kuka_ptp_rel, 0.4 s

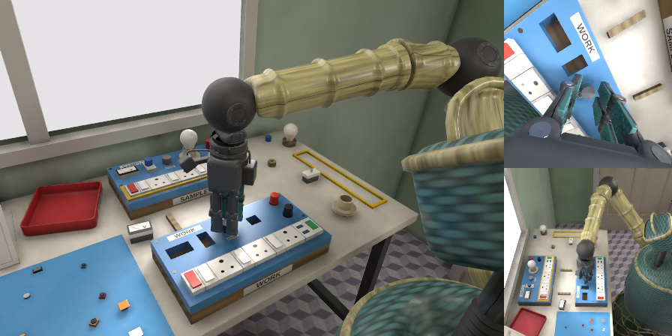R joints 137 12 87 110 -44 -83 34, 419 188 78, 1 -1 -100, 87 -50 1, 31. Torso joints 223. Camera -81 334 509, 80 -30 -52, -32 -94 5

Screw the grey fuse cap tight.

PTP_REL {A1 -9.40, A2 -0.32, A3 9.28, A4 0.20, A5 -6.89, A6 -7.36, A7 -39.98}
